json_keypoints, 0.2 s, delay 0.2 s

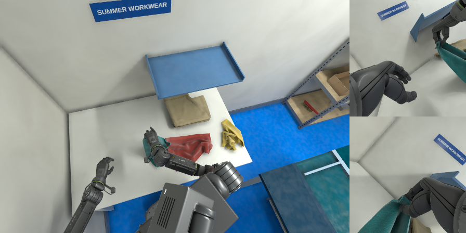R 502 -100 212, 56 -9 -83, 81 -14 56, 3, tips 14 26 104, 19 41 105, 4 42 105, -11 38 102, -24 75 92. L 477 143 193, 28 -44 -85, -76 44 -48, 27, tips 12 -19 104, 17 -59 105, 3 -59 106, -10 -60 102, -23 -61 92. Base. Camera 119 49 1214, 35 -32 -88, -59 -80 6
{"right": {"points": [435.6, -89.2, 311.6, 493.0, -98.3, 206.0, 511.6, -101.5, 218.8], "thumb": [13.7, 25.8, 104.5], "index": [19.0, 40.8, 105.1], "middle": [3.9, 41.7, 105.1], "ring": [-10.7, 37.8, 102.5], "little": [-23.6, 75.3, 91.6]}, "left": {"points": [443.0, 195.4, 295.1, 459.0, 153.6, 181.3, 494.9, 132.8, 203.8], "thumb": [12.4, -19.4, 104.2], "index": [17.2, -59.2, 104.8], "middle": [3.5, -59.1, 105.5], "ring": [-10.5, -59.5, 102.1], "little": [-23.1, -60.8, 92.1]}, "base": [0.0, 0.0, 0.000]}

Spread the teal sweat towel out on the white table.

{"right": {"points": [432.9, -81.5, 325.6, 498.2, -90.0, 224.8, 513.8, -92.1, 237.1], "thumb": [14.1, 37.8, 101.1], "index": [17.0, 32.3, 101.6], "middle": [3.5, 39.3, 104.2], "ring": [-10.6, 37.7, 102.4], "little": [-23.6, 75.8, 91.3]}, "left": {"points": [452.8, 195.8, 294.2, 465.7, 151.6, 180.9, 501.0, 130.1, 203.1], "thumb": [12.3, -18.9, 105.1], "index": [17.2, -59.0, 104.8], "middle": [3.6, -59.2, 105.6], "ring": [-10.4, -58.9, 102.2], "little": [-23.7, -60.3, 91.7]}, "base": [0.0, -0.2, 0.000]}
